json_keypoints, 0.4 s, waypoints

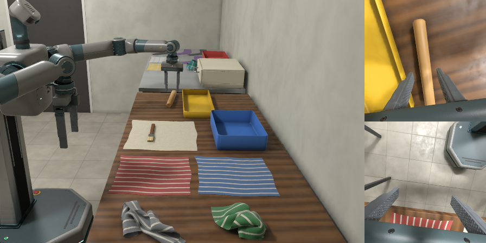R 378 -469 154, 0 0 -100, 0 100 0, 128. L 737 411 74, 0 0 -100, -100 9 0, 56. Base. Camera 753 -1606 676, 2 93 -37, 100 -2 2
{"right": {"points": [378.0, -469.4, 274.5, 377.8, -543.2, 154.4, 377.8, -395.2, 154.5]}, "left": {"points": [737.0, 411.1, 193.6, 699.0, 414.7, 73.7, 774.8, 407.7, 73.6]}, "base": [0.0, 0.0, 0.000]}

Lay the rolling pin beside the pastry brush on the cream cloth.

{"right": {"points": [377.9, -469.2, 274.4, 377.8, -543.1, 154.4, 377.8, -395.1, 154.5]}, "left": {"points": [736.2, 410.0, 186.8, 698.2, 413.6, 66.9, 774.0, 406.5, 66.8]}, "base": [0.0, 0.2, 0.000]}
